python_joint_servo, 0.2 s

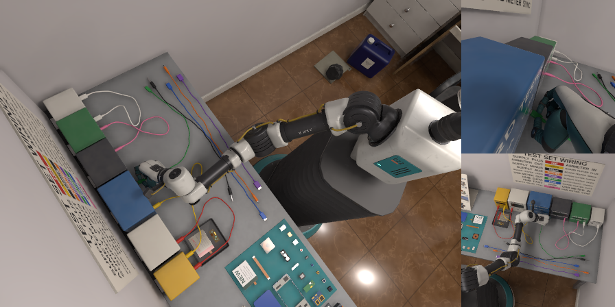R joints 25 35 59 -9 -71 112, 470 -658 29, 38 -16 -91, -38 -92 0, 2, tips 16 35 106, 19 58 109, 7 45 63, -10 42 56, -22 41 51. Torso joints 334. Base. Camera 591 -435 1118, -35 0 -94, -51 84 18
arm.servo_j([0.430, 0.616, 1.037, -0.165, -1.246, 1.957])
arm.gripper.move(0.002)
arm.move_thumb(0.016, 0.035, 0.106)
arm.move_index(0.019, 0.058, 0.109)
arm.move_middle(0.007, 0.045, 0.063)
arm.move_ring(-0.010, 0.042, 0.056)
arm.move_little(-0.022, 0.041, 0.051)
torso.move(0.334)
base.move(0.000, 0.000, 0.000)

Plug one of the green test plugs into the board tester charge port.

arm.servo_j([0.450, 0.609, 1.019, -0.176, -1.237, 1.950])
arm.gripper.move(0.000)
arm.move_thumb(0.020, 0.052, 0.096)
arm.move_index(0.022, 0.041, 0.097)
arm.move_ring(-0.010, 0.042, 0.057)
arm.move_little(-0.021, 0.041, 0.052)
